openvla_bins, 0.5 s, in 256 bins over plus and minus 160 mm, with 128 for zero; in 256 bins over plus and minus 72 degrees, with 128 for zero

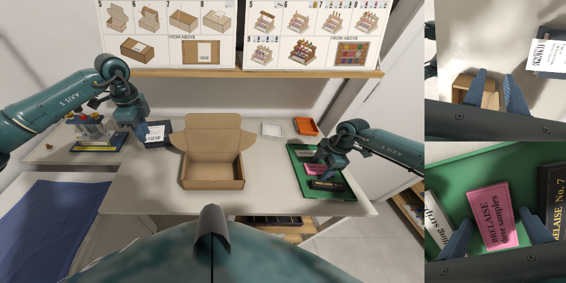R 423 109 629, 0 69 72, -8 72 -69, 72. L -226 -24 523, 6 71 70, 1 -70 71, 28. Base. Head 0 46. Camera 544, 0 -70 -72

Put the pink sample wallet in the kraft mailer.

128 127 127 128 127 127 115 128 128 128 128 128 128 65 128 128 128 128 128
